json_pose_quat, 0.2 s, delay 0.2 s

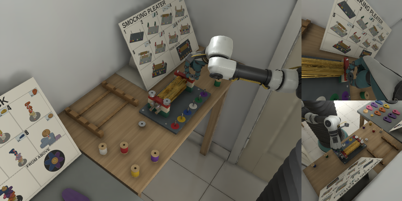R 448 -445 95, 0 -1 -100, 50 -87 1, 1, tips 1 34 125, 29 57 125, 6 44 69, -10 42 62, -22 41 56. Base. Camera 536 402 789, 6 -70 -71, -99 -12 3
{"arm": {"position": [0.448, -0.445, 0.095], "rotation": [0.003, 0.966, 0.258, 0.000], "gripper": 0.001, "thumb": [0.001, 0.034, 0.125], "index": [0.029, 0.057, 0.125], "middle": [0.006, 0.044, 0.069], "ring": [-0.010, 0.042, 0.062], "little": [-0.022, 0.041, 0.056]}, "base": [0.000, 0.000, 0.000]}

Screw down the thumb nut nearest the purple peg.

{"arm": {"gripper": 0.000, "thumb": [0.016, 0.043, 0.122], "index": [0.021, 0.047, 0.121], "ring": [-0.010, 0.042, 0.061], "little": [-0.021, 0.041, 0.056]}}
